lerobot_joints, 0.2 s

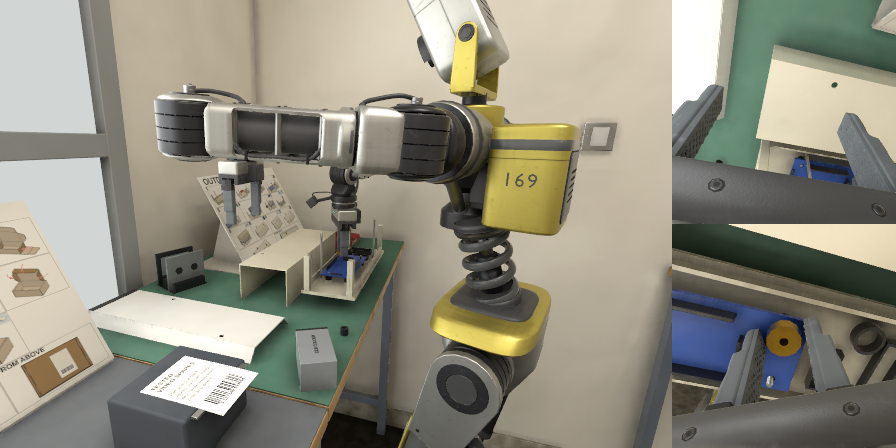R joints 86 28 -102 110 -98 79 36, 373 -67 78, 0 0 -100, 74 -68 0, 32. L joints 94 41 -87 95 -87 95 74, 469 180 203, 0 0 -100, 34 -94 0, 92. Torso joints 463. Base. Camera -167 676 368, 59 -78 -23, -79 -61 2
{"right_j1.pos": 86.4, "right_j2.pos": 28.0, "right_j3.pos": -101.7, "right_j4.pos": 110.5, "right_j5.pos": -97.8, "right_j6.pos": 78.5, "right_j7.pos": 36.1, "right_grip.pos": 29, "left_j1.pos": 93.7, "left_j2.pos": 41.1, "left_j3.pos": -86.7, "left_j4.pos": 95.5, "left_j5.pos": -86.6, "left_j6.pos": 95.2, "left_j7.pos": 74.5, "left_grip.pos": 84, "t1.pos": 463.4, "forward.pos": 0.0, "left.pos": 0.0, "turn_left.pos": 0.0}

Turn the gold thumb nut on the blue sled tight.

{"right_j1.pos": 87.1, "right_j2.pos": 27.9, "right_j3.pos": -102.5, "right_j4.pos": 110.4, "right_j5.pos": -97.4, "right_j6.pos": 77.9, "right_j7.pos": 6.2, "right_grip.pos": 29, "left_j1.pos": 93.7, "left_j2.pos": 41.1, "left_j3.pos": -86.7, "left_j4.pos": 95.5, "left_j5.pos": -86.6, "left_j6.pos": 95.2, "left_j7.pos": 74.5, "left_grip.pos": 84, "t1.pos": 463.4, "forward.pos": 0.0, "left.pos": 0.1, "turn_left.pos": 0.0}
